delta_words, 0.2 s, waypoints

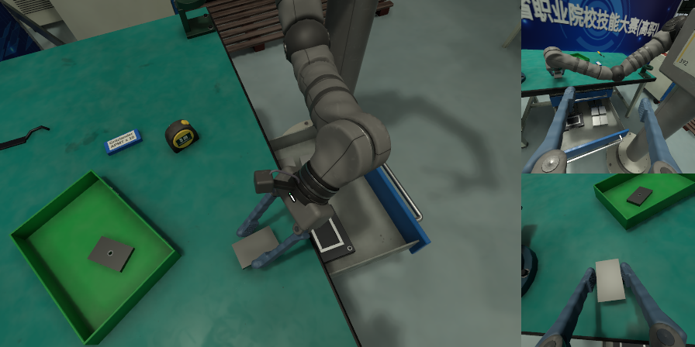R -54 502 151, -61 72 -32, -45 1 89, 48. L 421 255 464, -95 30 9, 10 0 100, 124. Camera 1351, -7 85 51, 100 8 0

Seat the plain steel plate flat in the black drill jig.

R right 30 up 20 away 10 ccw 20 tipright 1 close 10 L right 0
